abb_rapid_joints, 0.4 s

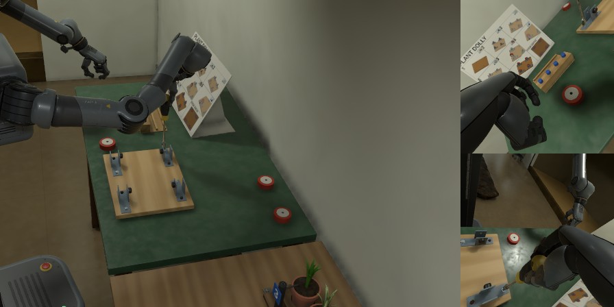R joints 70 29 -40 66 102 -101 -70, 597 -46 1045, -5 -2 -100, -51 86 1, 24, tips 20 27 126, 25 66 126, 6 68 121, -14 43 56. L joints 30 107 -54 123 93 -24 -2, 495 372 946, 1 1 -100, -86 50 0, 8, tips 17 -29 107, 25 -64 109, 6 -44 75, -13 -40 67. Torso joints 686. Base. Camera -149 -1535 2022, 47 67 -58, 85 -52 9
T_ROB_R: MoveAbsJ [69.5,29.2,-39.6,66.2,101.6,-101.4,-69.8], vmax, fine, tool0;
T_ROB_R: g_MoveTo 23.7;
T_ROB_R: Set_thumb [19.6,26.9,125.7];
T_ROB_R: Set_index [25.2,66.5,125.9];
T_ROB_R: Set_middle [5.6,67.7,121.4];
T_ROB_R: Set_ring [-13.6,43.3,56.1];
T_ROB_L: MoveAbsJ [29.6,107.3,-53.6,123.2,93.3,-23.6,-2.4], vmax, fine, tool0;
T_ROB_L: g_MoveTo 8.1;
T_ROB_L: Set_thumb [16.8,-29.0,107.4];
T_ROB_L: Set_index [25.5,-63.5,109.3];
T_ROB_L: Set_middle [5.6,-43.7,74.9];
T_ROB_L: Set_ring [-13.1,-40.2,66.8];
Set_torso [686.0];
Set_base [0.0,0.0,0.0];

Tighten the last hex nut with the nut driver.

T_ROB_R: MoveAbsJ [69.6,29.1,-39.6,65.9,101.4,-101.3,-69.8], vmax, fine, tool0;
T_ROB_R: g_MoveTo 8.7;
T_ROB_R: Set_thumb [23.9,68.9,107.7];
T_ROB_R: Set_index [23.4,43.1,117.5];
T_ROB_R: Set_middle [5.6,48.9,112.5];
T_ROB_R: Set_ring [-13.5,43.3,56.0];
T_ROB_L: MoveAbsJ [29.6,107.3,-53.6,123.3,93.1,-23.6,-2.2], vmax, fine, tool0;
T_ROB_L: g_MoveTo 8.3;
T_ROB_L: Set_thumb [16.8,-29.1,107.4];
T_ROB_L: Set_index [25.7,-63.5,109.3];
T_ROB_L: Set_middle [5.6,-44.0,74.8];
T_ROB_L: Set_ring [-13.1,-40.2,66.9];
